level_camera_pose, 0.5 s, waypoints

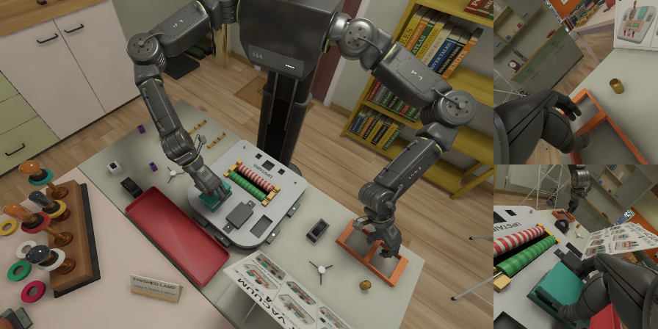R -72 710 391, 8 100 -1, 77 -7 -64, 50, tips 13 7 105, 20 70 105, 5 70 105, -9 36 47, -18 35 43. L 429 753 232, 0 100 0, -72 0 70, 32, tips 13 -17 104, 20 -61 105, 5 -61 105, -8 -34 56, -18 -33 50. Base. Camera 813, 3 82 57, 100 -4 0
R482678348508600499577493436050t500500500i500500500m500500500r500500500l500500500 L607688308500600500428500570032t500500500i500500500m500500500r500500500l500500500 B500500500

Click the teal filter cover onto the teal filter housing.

R482678349512599495576487437036t501518498i499492499m500491498r501499501 L607688308500600500428500570031t500501500r500500501
